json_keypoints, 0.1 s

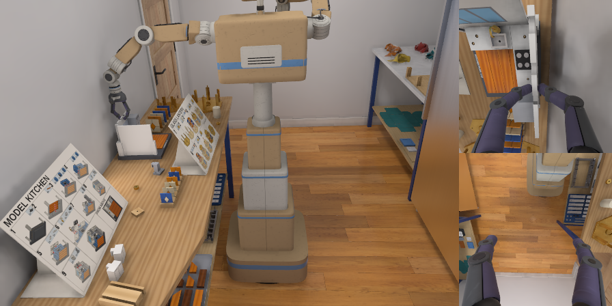R 391 -119 398, 0 0 -100, 0 100 0, 126, tips 0 -74 146, 0 74 147. L -72 760 186, 0 -3 -100, -2 100 -3, 7, tips 0 12 145, 0 -12 146. Base. Camera -1855 -35 959, 87 11 -49, 9 -99 -7
{"right": {"points": [391.6, -118.3, 518.4, 391.3, -191.8, 398.6, 391.4, -45.7, 398.1], "thumb": [0.0, -74.4, 146.1], "index": [0.0, 73.7, 146.7]}, "left": {"points": [-71.9, 763.5, 306.0, -72.4, 773.9, 185.7, -71.7, 746.9, 186.4], "thumb": [0.0, 11.6, 145.1], "index": [0.0, -12.0, 145.9]}, "base": [0.0, 0.0, 0.000]}

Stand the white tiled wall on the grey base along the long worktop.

{"right": {"points": [391.6, -118.4, 518.4, 391.4, -191.9, 398.7, 391.4, -45.8, 398.1], "index": [0.0, 73.6, 146.8]}, "left": {"points": [-72.1, 763.6, 312.7, -72.5, 773.6, 192.4, -71.9, 747.5, 193.1], "thumb": [0.0, 10.8, 144.7], "index": [0.0, -11.3, 145.5]}, "base": [0.2, 0.0, 0.000]}
